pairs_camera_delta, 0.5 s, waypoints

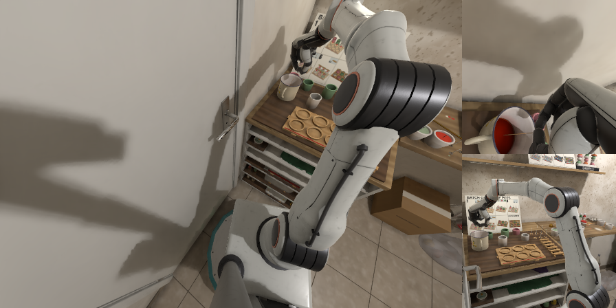R 323 -401 742, 20 45 87, -26 -83 49, 0, tips 24 56 155, 27 74 157, 10 63 94, -14 59 83, -31 58 76. Camera 578, 0 -51 -86

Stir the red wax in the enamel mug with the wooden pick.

position x=-2 y=-5 z=-9 rotation rx=+0.0 ry=+0.7 rz=-0.4 thumb thumb_x=+1 thumb_y=+3 thumb_z=-1 index index_x=+1 index_y=-3 index_z=-2 middle middle_x=+0 middle_y=+0 middle_z=+2 ring ring_x=+0 ring_y=+0 ring_z=+2 little little_x=+1 little_y=-1 little_z=+1
